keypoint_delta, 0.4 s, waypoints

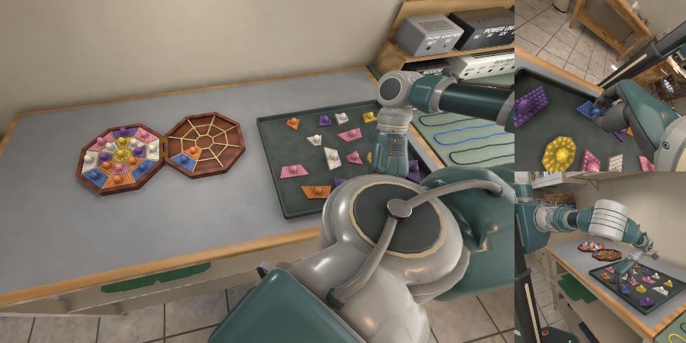R 307 503 294, -1 100 1, -1 1 -100, 7, tips 15 33 124, 24 57 126, 6 54 125, -10 40 62, -21 39 56. Base. Head -46 57. Camera 1342, 0 84 54, 100 0 0

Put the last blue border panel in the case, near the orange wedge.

R501472499498500494498500509t502517494i498491497m500494497r500500496l500500497 B500500500 E500500
